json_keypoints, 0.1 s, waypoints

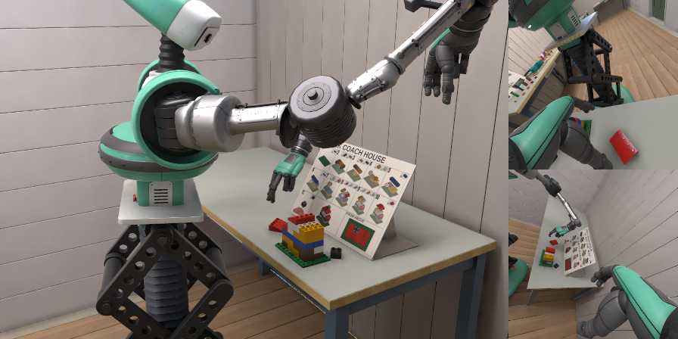R 524 -308 1286, 0 1 -100, 27 96 1, 77, tips 15 1 124, 24 93 125, 6 92 125, -10 40 66, -22 39 59. L 352 252 895, -9 10 -99, 75 66 0, 96, tips 15 10 124, 24 -101 126, 6 -103 125, -10 -40 66, -21 -39 59. Base. Camera -20 -1161 1426, 19 94 -30, 98 -20 -1
{"right": {"points": [524.5, -309.2, 1405.7, 511.4, -354.6, 1285.3, 537.1, -261.5, 1286.2], "thumb": [14.8, 0.7, 124.3], "index": [23.7, 92.7, 125.0], "middle": [5.8, 92.1, 125.3], "ring": [-9.8, 40.0, 66.0], "little": [-21.6, 39.3, 59.4]}, "left": {"points": [362.7, 240.1, 1013.5, 395.4, 290.6, 894.6, 308.3, 214.0, 894.7], "thumb": [15.1, 10.0, 123.7], "index": [23.9, -100.6, 126.0], "middle": [6.4, -103.4, 125.0], "ring": [-9.7, -40.3, 65.9], "little": [-21.0, -39.2, 59.4]}, "base": [0.0, 0.0, 0.000]}

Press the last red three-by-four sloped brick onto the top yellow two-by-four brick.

{"right": {"points": [525.1, -308.7, 1405.6, 511.8, -354.6, 1285.4, 537.3, -261.1, 1285.9], "thumb": [14.9, 0.8, 124.4], "index": [23.6, 93.6, 124.9], "middle": [5.7, 92.0, 125.3], "ring": [-9.9, 40.2, 65.7], "little": [-21.0, 39.6, 58.6]}, "left": {"points": [366.5, 257.6, 968.2, 389.2, 314.6, 849.9, 313.0, 227.2, 850.0], "thumb": [15.1, 9.9, 123.7], "index": [24.1, -103.3, 125.0], "middle": [6.4, -103.6, 125.0], "ring": [-9.7, -40.2, 66.1], "little": [-20.4, -39.2, 59.6]}, "base": [0.3, 0.1, 0.000]}
